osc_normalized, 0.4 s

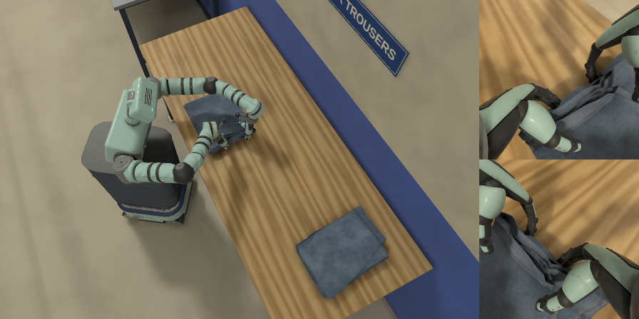R 515 77 64, -14 66 -74, 56 -56 -60, 63, tips 13 1 105, 18 77 105, 3 77 105. L 598 132 64, -60 29 -74, -41 69 60, 64, tips 12 -1 105, 18 -77 105, 4 -78 106. Base. Camera 769 -842 1710, -8 44 -90, 99 13 -3

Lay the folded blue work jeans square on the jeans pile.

[-0.015, 0.018, 0.051, 0.021, 0.020, 0.002, -0.58, 0.000, 0.000, 0.000, 0.000, 0.003, 0.006, 0.007, 0.004, 0.000, -0.016, 0.018, 0.053, 0.033, 0.026, -0.001, -0.58, 0.000, 0.000, 0.000, 0.000, -0.008, 0.000, 0.000, 0.000, 0.000, 0.000, 0.000, 0.000]
